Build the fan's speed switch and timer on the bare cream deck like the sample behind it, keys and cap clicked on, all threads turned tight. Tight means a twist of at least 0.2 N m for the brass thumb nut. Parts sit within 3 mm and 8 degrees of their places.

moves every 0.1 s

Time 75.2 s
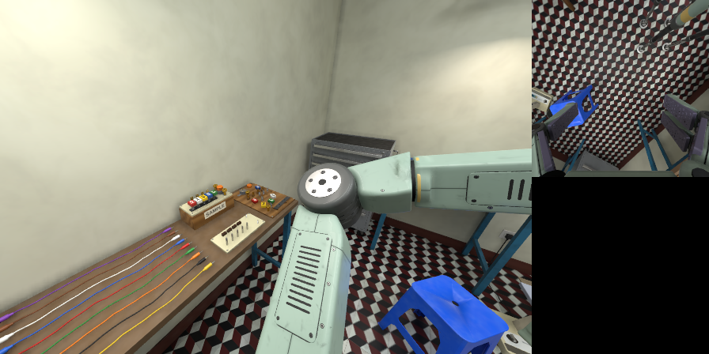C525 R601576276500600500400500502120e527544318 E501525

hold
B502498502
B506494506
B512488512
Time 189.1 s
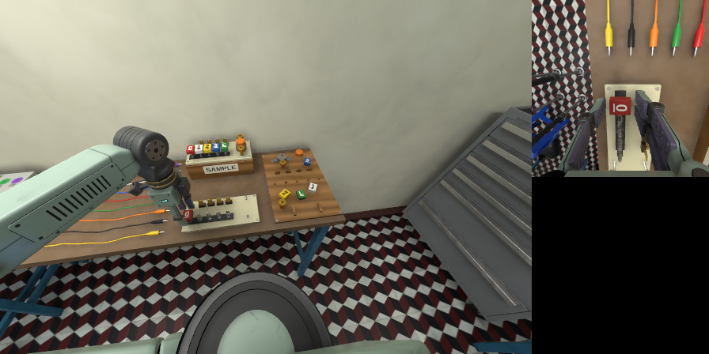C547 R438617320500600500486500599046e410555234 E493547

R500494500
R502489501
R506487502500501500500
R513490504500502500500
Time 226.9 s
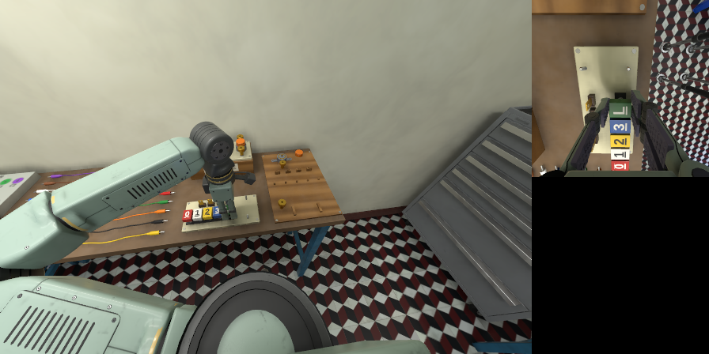C547 R470618326500600501514501401033e408565261 E493547

R499515501
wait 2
R499509501
R500504501
R499501501
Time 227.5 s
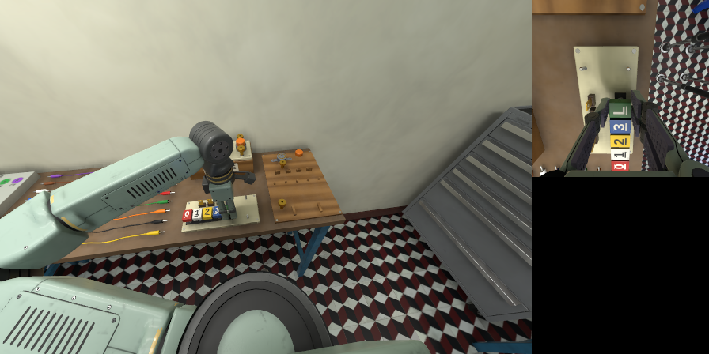C547 R471618325500600500514500401033e408565260 E493547

R499498501
hold
hold
R499498501500500500521
hold
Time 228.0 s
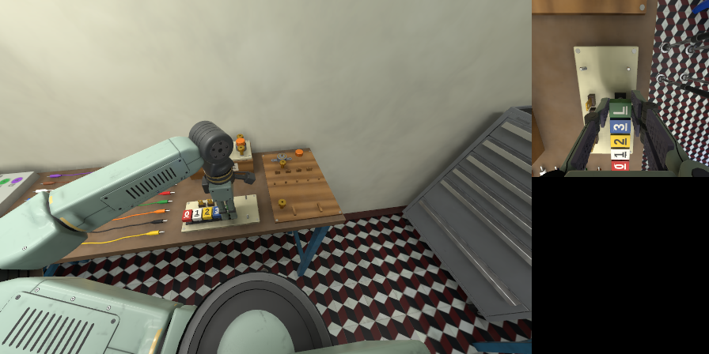C547 R470618325500600501514501401035e408564260 E493547

hold
hold
hold
hold
hold
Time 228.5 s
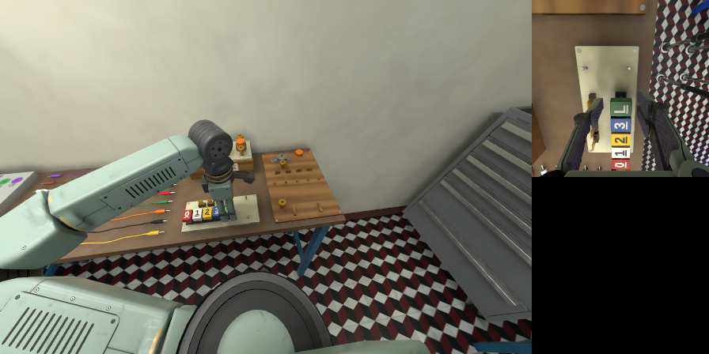C547 R470617325500600500514500401054e408564260 E493547

hold
R501494500500499500500
R501488501500498500500
R502486503500496500500
R504488505500492500500
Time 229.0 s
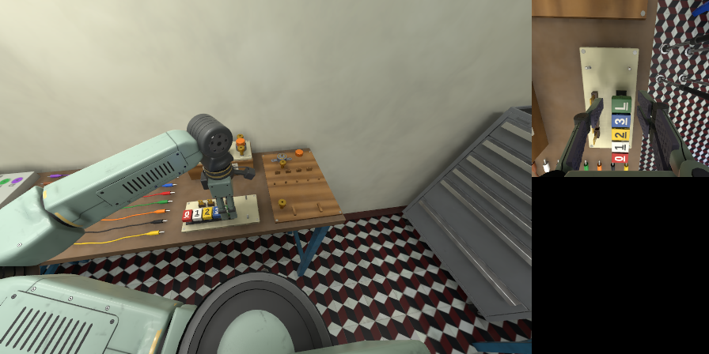C547 R471614326500600500517500401054e408562261 E493547

R508493509500485500500
R511498513500479500500
R514500519500471500500
R517500523500465500500
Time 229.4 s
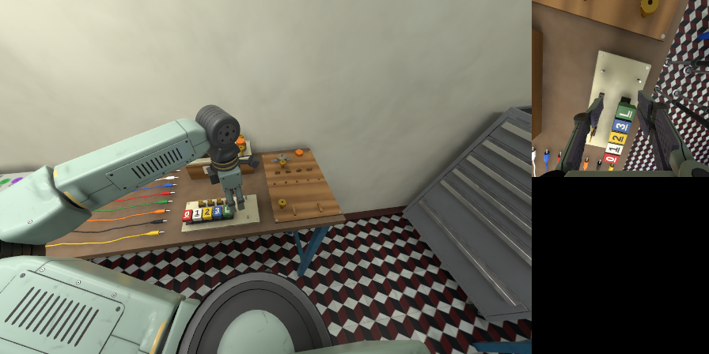C547 R475612331500600500544500410054e411556267 E493547

R520500527500458500500
R522501529500454500500e517482533
R524500533501449500500e516495538
R525500534501448500500e518498539
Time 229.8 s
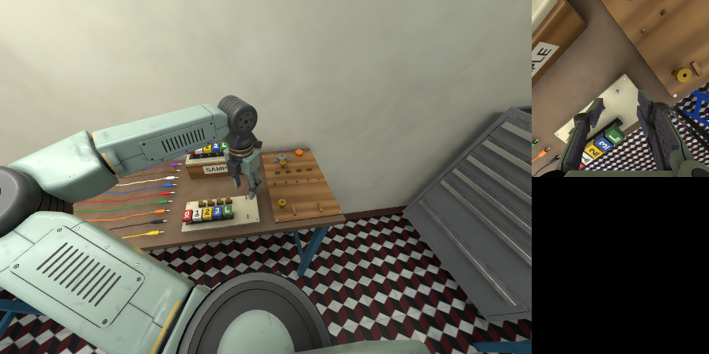C547 R484612343500600500589500454054e418550281 E493547

R524500535501447500500e518505539
R523500534501448500500e520501535
R523500534501448500500e522499533
R523499535501447500500e522503533
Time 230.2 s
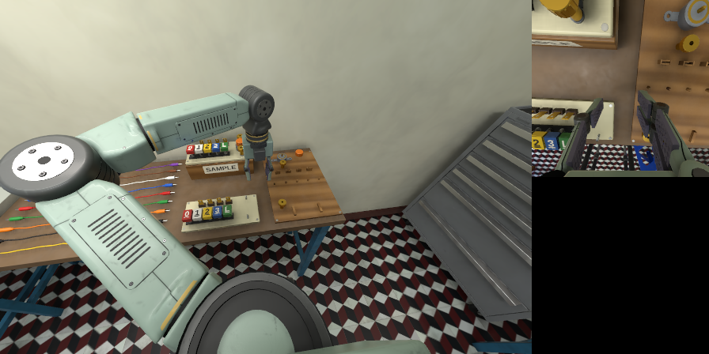C547 R494612357500600499596500527054e427550297 E493547

R522500535501447500500e524502531
R522501536501447500500e527496528
R522500536501448500500e529492526
R522499536501448500500e527503527
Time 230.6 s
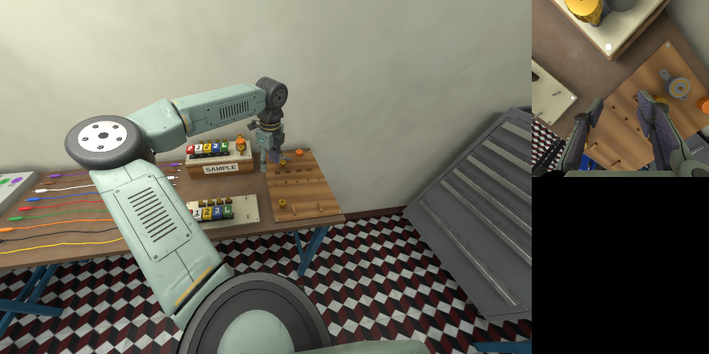C547 R503612372500600499552501585054e438550309 E493547

R520500536501448500500e528508527
R519501534501450500500e529505524
R518500532501454500500
R516499528501460500500
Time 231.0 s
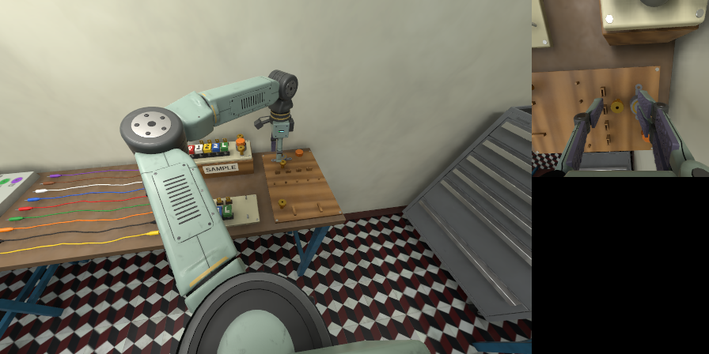C547 R511612386500600499484501599054e450551319 E493547

R513500524501466500500
R510500519501473500500
R506504513501481500500
R504507509501487500500
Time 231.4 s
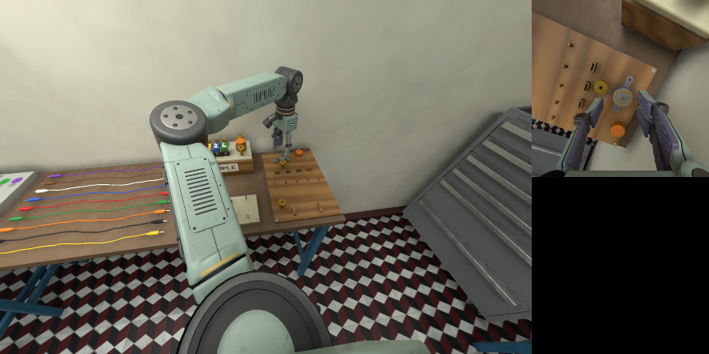C547 R515612394500600500446500584054e458551324 E493547

R502508505500493500500
R501506503500497500500
hold
hold
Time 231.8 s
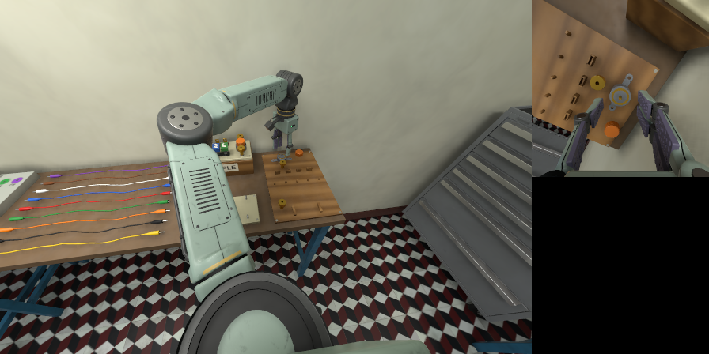C547 R516615396500600500441500581054e460552325 E493547

hold
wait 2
R500501500
R500503500
R500510500
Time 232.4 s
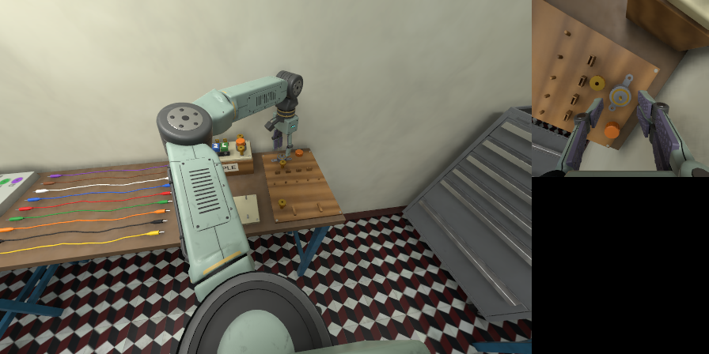C547 R516616396500600500441500581054e460552325 E493547

R500516500
R500520500
R500520500
R500515500
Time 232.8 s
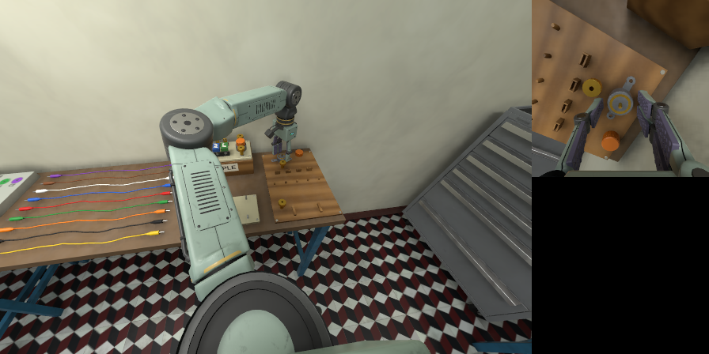C547 R516623396500600500441500581054e459556326 E493547

R500509500
R500505499
hold
R500500500
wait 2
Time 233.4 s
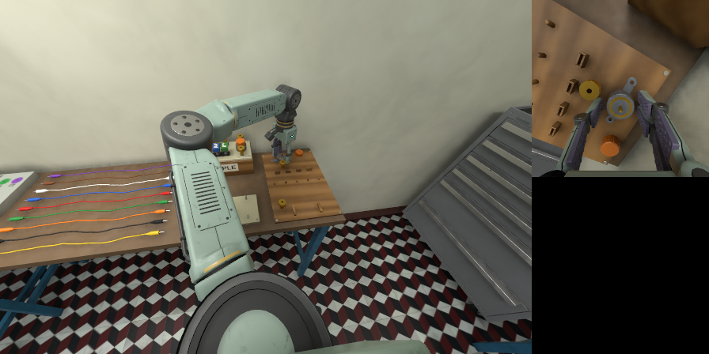C547 R516625395500600500441500581054e459557326 E493547

hold
R500500500500500500478
hold
hold
hold
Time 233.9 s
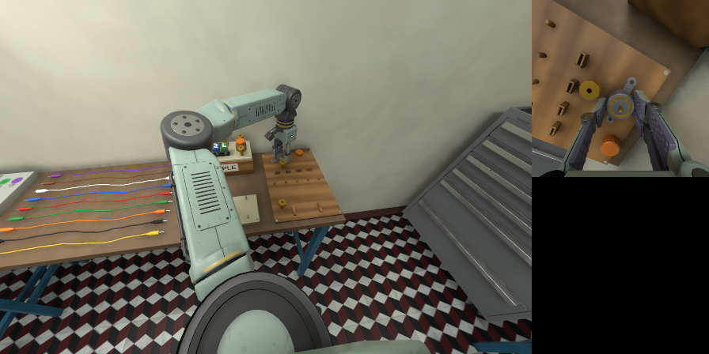C547 R516625395500600500441500581041e459557326 E493547

hold
hold
hold
hold
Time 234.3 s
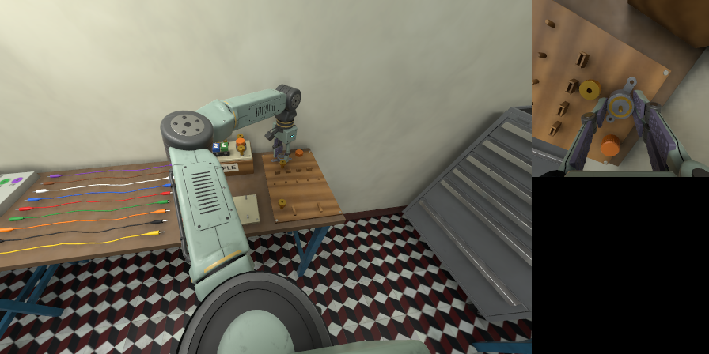C547 R516625395500600500441500581040e459557326 E493547

R500500500500500500490
hold
hold
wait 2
R500494500
